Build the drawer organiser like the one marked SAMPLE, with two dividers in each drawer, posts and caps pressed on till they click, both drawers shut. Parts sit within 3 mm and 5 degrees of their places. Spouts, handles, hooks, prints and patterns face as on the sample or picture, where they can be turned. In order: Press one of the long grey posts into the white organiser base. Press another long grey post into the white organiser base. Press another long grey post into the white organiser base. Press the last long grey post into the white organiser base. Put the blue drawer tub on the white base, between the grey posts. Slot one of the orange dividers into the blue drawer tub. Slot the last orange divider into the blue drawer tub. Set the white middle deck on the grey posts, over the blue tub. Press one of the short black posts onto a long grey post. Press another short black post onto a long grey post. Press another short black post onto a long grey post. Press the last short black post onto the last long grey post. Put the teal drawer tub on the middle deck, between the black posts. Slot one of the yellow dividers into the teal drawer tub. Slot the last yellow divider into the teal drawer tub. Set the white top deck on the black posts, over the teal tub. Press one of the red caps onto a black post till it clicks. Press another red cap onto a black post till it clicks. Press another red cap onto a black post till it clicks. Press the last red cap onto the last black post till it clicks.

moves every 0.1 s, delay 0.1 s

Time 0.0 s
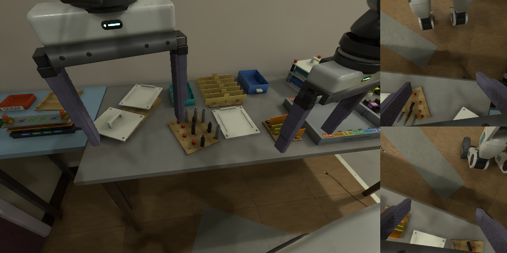C544 R564573314500600500407500463128e627531282 L479552302500600500407500462128e416503266 E478545

hold
B500500498
B501500492
B503500484
B505500476
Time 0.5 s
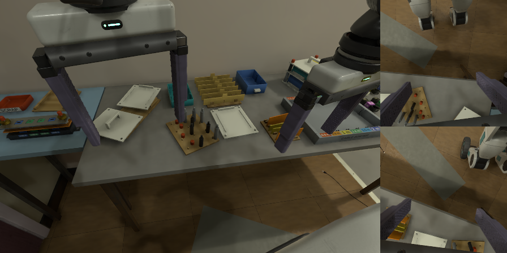C544 R564573314500600500407500463128e626531283 L479552302500600500407500462128e416503265 E478545

B506500469
R501500500 B507500462
L501500500 B508500455
B509499449
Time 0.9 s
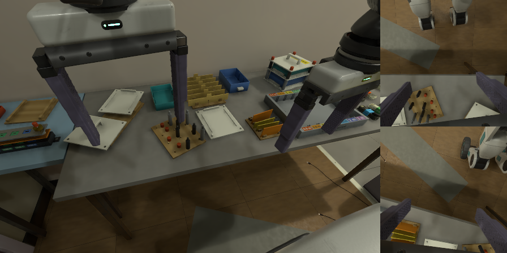C544 R564573314500600500407500463128e626532284 L479552302500600500407500462128e415503264 E478545

B510499443
B511499438
B512499433
R500500499 B513499429
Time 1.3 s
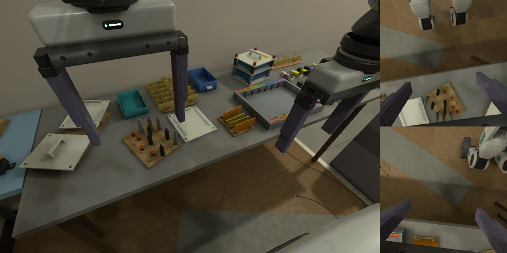C544 R564573314500600500407500463128e625532284 L479552302500600500407500462128e415503263 E478545

L501500500 B514500426
R501500500 B514500423
B514499421
B515498419
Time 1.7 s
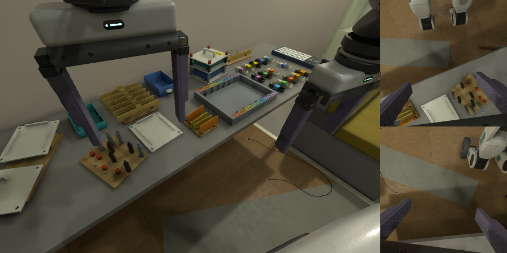C544 R564573314500600500407500463128e625532284 L480552302500600500407500462128e415503262 E478545

B515499419
B514499420
B514499421
B514499422
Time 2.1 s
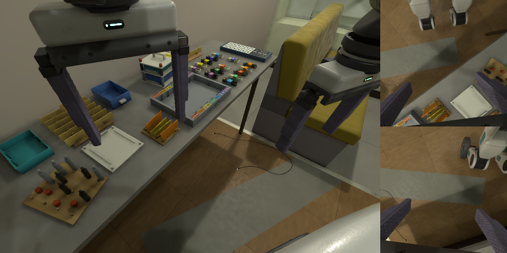C544 R564573314500600500407500463128e625532284 L480552302500600500407500462128e415503262 E478545

B514499425
B513499428
B512499432
B511499437
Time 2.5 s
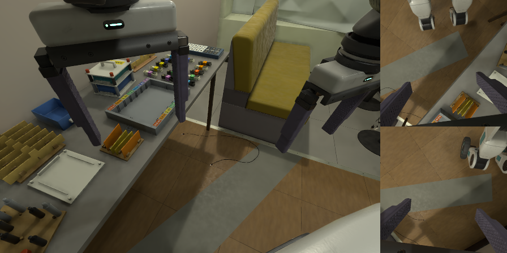C544 R564573314500600500407500463128e625532284 L480552302500600500407500462128e415503263 E478545

B511500442
R499500500 B510500447
L499500500 B508500454
B507499461
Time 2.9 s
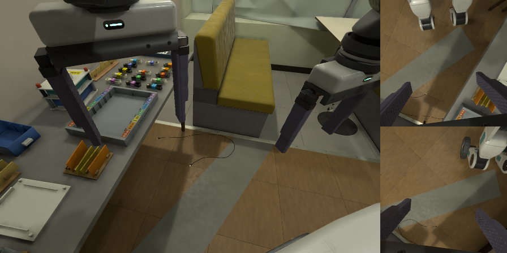C544 R564573314500600500407500463128e626532283 L480552302500600500407500462128e416503264 E478545

B506500467
B505500475
R499500500 L499500500 B503500483
R499500500 B502500490
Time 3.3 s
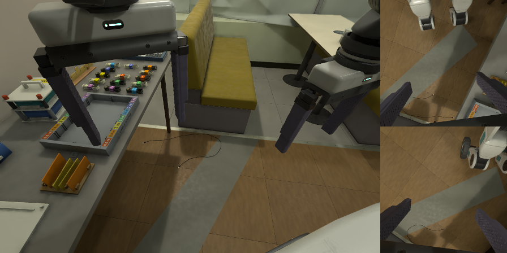C544 R564573314500600500407500463128e627532281 L479552302500600500407500462128e416503266 E478545

hold
hold
hold
hold
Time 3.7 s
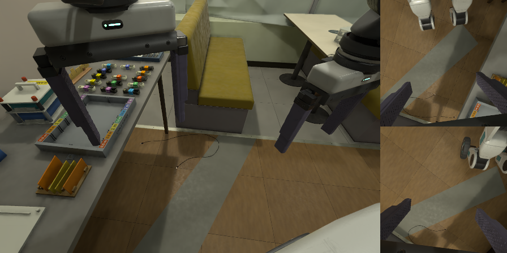C544 R564573314500600500407500463128e627532282 L479552302500600500407500462128e416503266 E478545

hold
E505500
E523500
E552501
E586502
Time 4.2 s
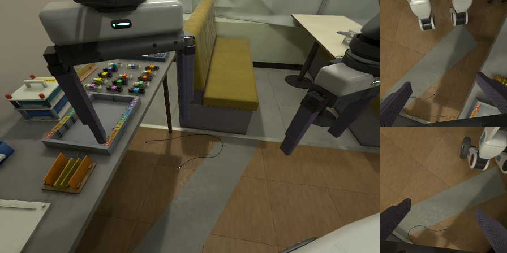C544 R568573311500600500405500468128e629532275 L483552303500600500405500467128e418503270 E481545

E614503
E633503
E640503
E634502
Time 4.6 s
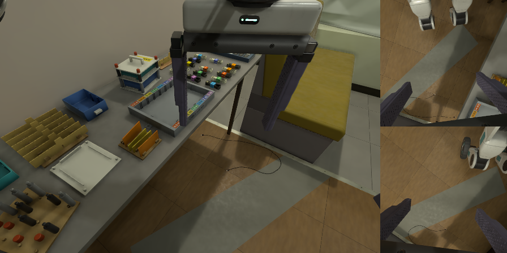C545 R599573268500600500401500517128e635531208 L521552302500600500401500516128e448503304 E509545

E616502
E587502
E552501
hold
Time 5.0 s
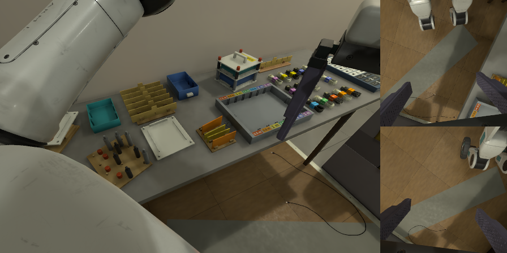C545 R606573217500600500421500561128e609531147 L552551284500600500421500561128e489503320 E537546

hold
hold
hold
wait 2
L493500505500499500460e490494504
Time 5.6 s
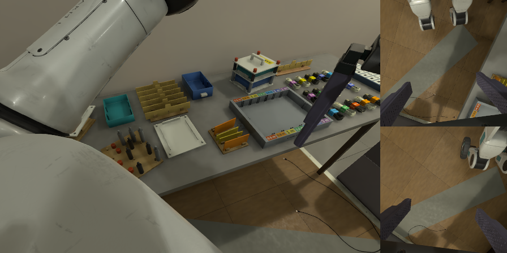C545 R605573211500600500424500565128e605531141 L555551281500600500424500565128e494503320 E540546

L485500511500498500460e480490508
L474499518500497500460e471494515
L464500524500496500500e463501521
L456500530500495501460e455505524
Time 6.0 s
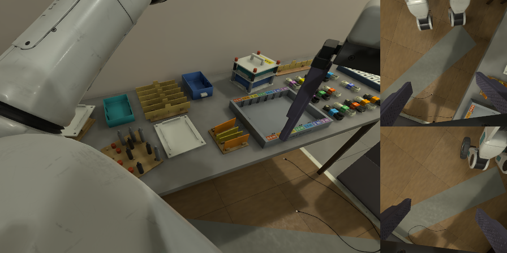C545 R605573211500600500424500565128e605531141 L549551286500600500422500563115e486500324 E540546

L452500533500494501460e450507522
L451500533500494501460e448509519
L451500533500494501466e444505512
L451500534500494501500e441503506
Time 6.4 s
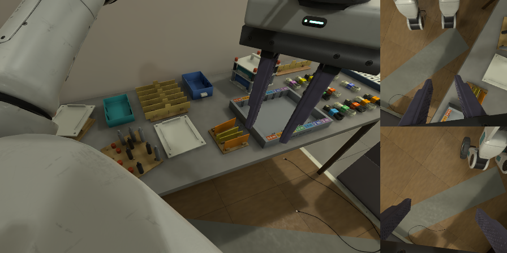C545 R605573211500600500424500565128e605531141 L528551300501600500417500556035e464503334 E540546

L451499534500494501500e443509503
L451499533500494501500e447515501
L451500533500494501500e449519498
L451500534500495501500e452519494
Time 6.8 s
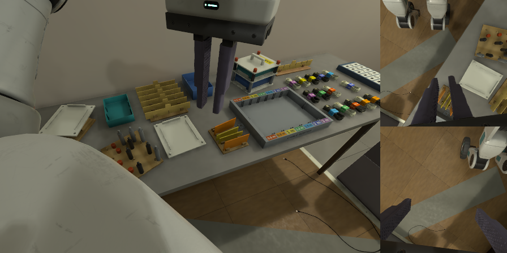C545 R605573211500600500424500565128e605531141 L509551313501600500413501549020e438507336 E540546

L451500534500495501500e455521491
L451501534501494501500e458521488
L451504534501494501500e459516483
L452510534501494501500e461512479
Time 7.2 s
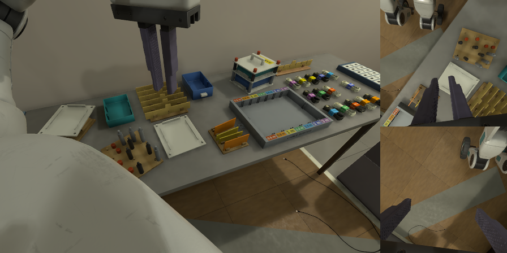C545 R605573211500600500424500565128e605531141 L485552329501600499408501540020e416517332 E540546

L454517532500494501500e465516479
L459528529500495501500e471524482
L464537527501496501500
L470546522501497501500
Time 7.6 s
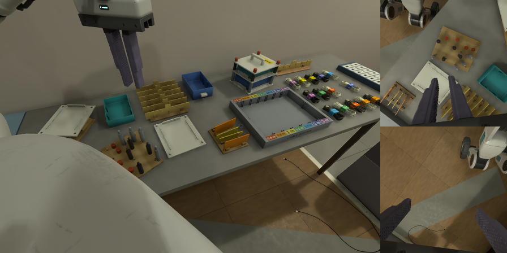C545 R605573211500600500424500565128e605531141 L465560343501600499405501532020e400526323 E540546

L477551516501497501500
L484552511
L490551508501499501500
L495544504
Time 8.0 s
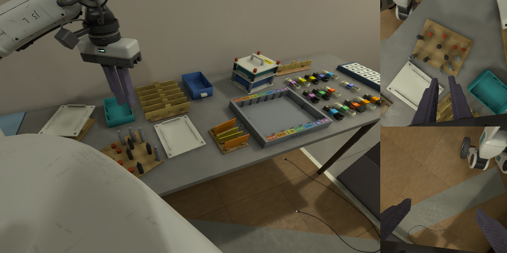C545 R605573211500600500424500565128e605531141 L454582351500600499404500528020e392537315 E540546

L497535502
L499524501
L500515500
L500507500
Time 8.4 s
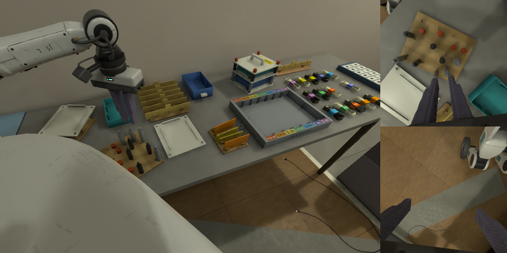C545 R605573211500600500424500565128e605531141 L453598352499600500404500528020e390539313 E540546

hold
hold
L496503500e498506496
L492508501500499500500
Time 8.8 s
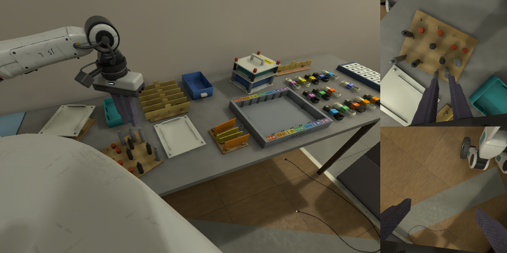C545 R605573211500600500424500565128e605531141 L453600352500600500404500528020e389539312 E540546

L494514501
L497518500
L499515500
L499510500
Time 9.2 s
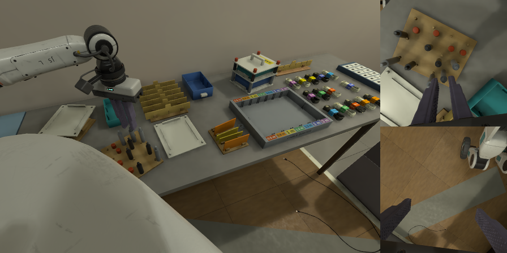C545 R605573211500600500424500565128e605531141 L450606352500600500404500527020e388541310 E540546

L500505500
hold
hold
L500500500500500500480
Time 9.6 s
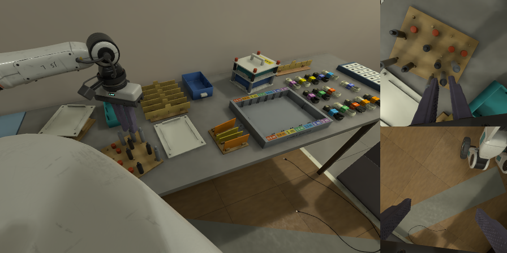C545 R605573211500600500424500565128e605531141 L450608352500600500404500527020e388541310 E540546

hold
hold
hold
hold
hold
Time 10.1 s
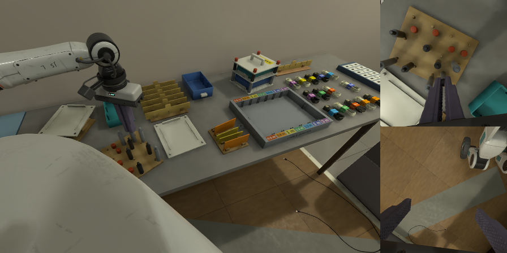C545 R605573211500600500424500565128e605531141 L450608352500600500404500527006e388541310 E540546

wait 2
L500492500
L501483500
L506473497
L513467493
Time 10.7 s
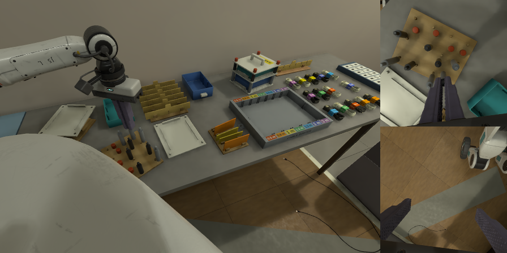C545 R605573211500600500424500565128e605531141 L450603352500600500404500527006e388541310 E540546

L525471487
L537480481
L543491478
L543500478
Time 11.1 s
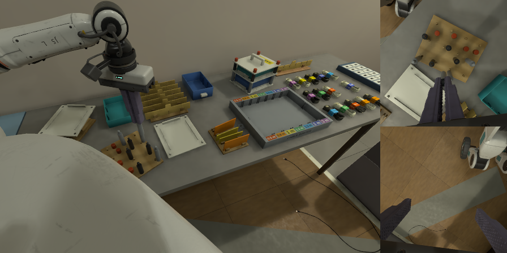C545 R605573211500600500424500565128e605531141 L463592345499600500404499527006e393536317 E540546

L536507481
L527511486
L516512492e510492507
L507511497e505496503
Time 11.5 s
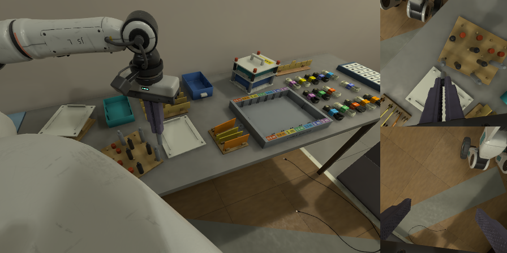C545 R605573211500600500424500565128e605531141 L477595338499600500404499527006e403530326 E540546

hold
L500502500
hold
hold
L506500500
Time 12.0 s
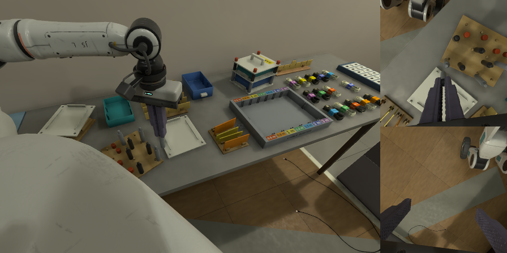C545 R605573211500600500424500565128e605531141 L478597337500600500404500527006e404529327 E540546

L511500499
L512500499
L510500500
L506500500
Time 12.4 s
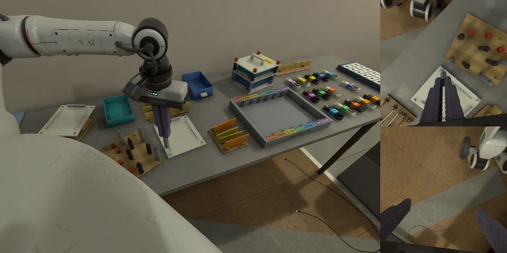C545 R605573211500600500424500565128e605531141 L482597337499600500404499527006e408527329 E540546

hold
hold
hold
L499507500
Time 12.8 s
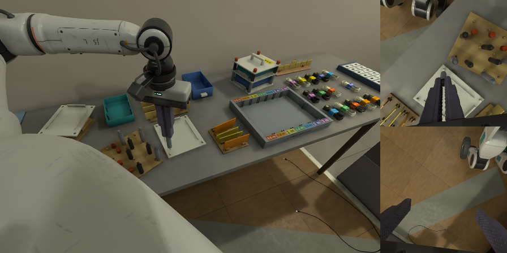C545 R605573211500600500424500565128e605531141 L484597337500600500404500527006e409526330 E540546

L499514500
L499517500
L500516500
L500513500
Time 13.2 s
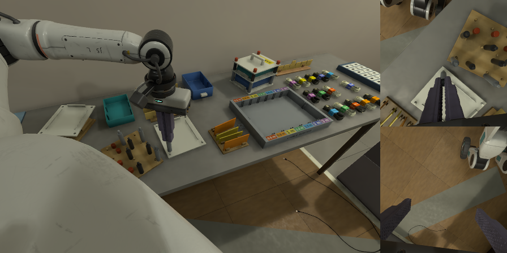C545 R605573211500600500424500565128e605531141 L483603337499600500404499527006e409527330 E540546

L500510500
L500508500
L500507500
hold
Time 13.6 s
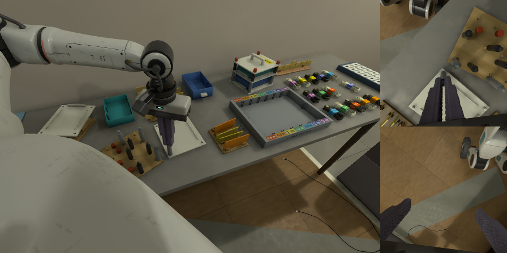C545 R605573211500600500424500565128e605531141 L484608337499600500404500527006e410529330 E540546

hold
L500506500
L500511500
L500515500
L499518500
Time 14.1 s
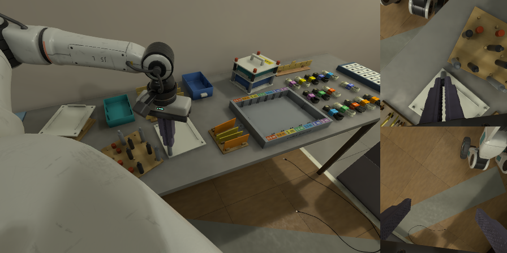C545 R605573212500600500424500565128e605531141 L484608337499600500404499527006e410529331 E540546

L499519500
hold
hold
L499507500
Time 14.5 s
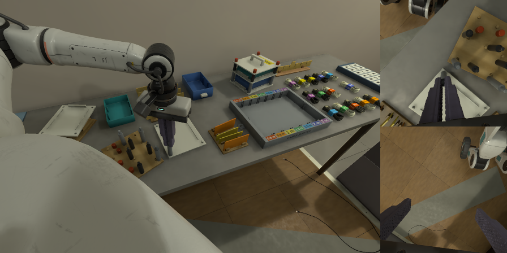C545 R605573212500600500424500565128e605531142 L484609338499600500404499527006e411529332 E540546

L499498500
L500496500
L500496500
hold
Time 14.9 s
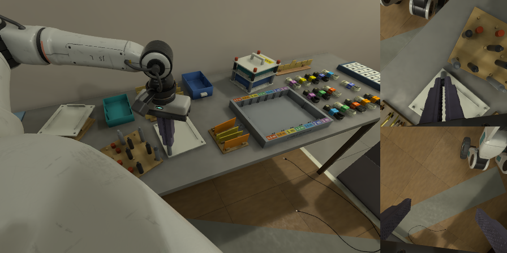C545 R605573211500600500424500565128e605531141 L483608337500600500404500527006e410529330 E540546

hold
L500501500
L500503500501500500515
hold
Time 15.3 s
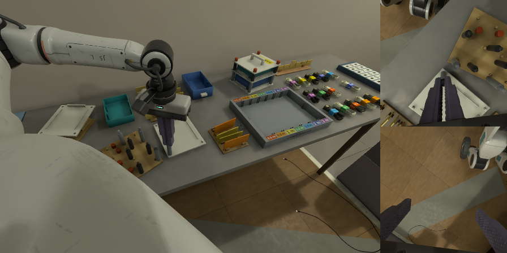C545 R605573211500600500424500565128e605531141 L483607337499600499404500527006e410529330 E540546

L501501500
hold
hold
hold
